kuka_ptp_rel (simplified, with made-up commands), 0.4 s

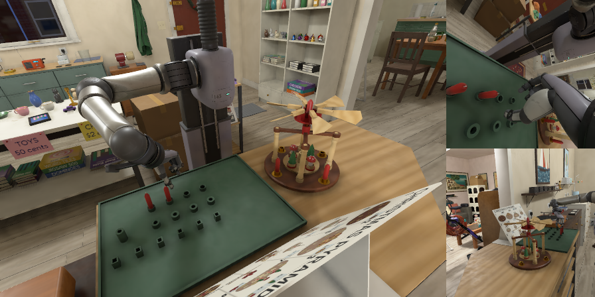R joints 109 77 64 94 -51 -96 -133, 383 -298 97, 13 18 -98, -81 59 0, 29, tips 13 11 104, 12 68 105, 6 37 62, -8 34 55. Torso joints 745. Base. Camera 869 -360 485, -76 35 -54, 46 89 -7

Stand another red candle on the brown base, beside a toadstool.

PTP_REL {A1 0.26, A2 2.19, A3 -0.78, A4 -1.96, A5 -1.80, A6 -2.80, A7 -6.88}
GRIP(28.7)
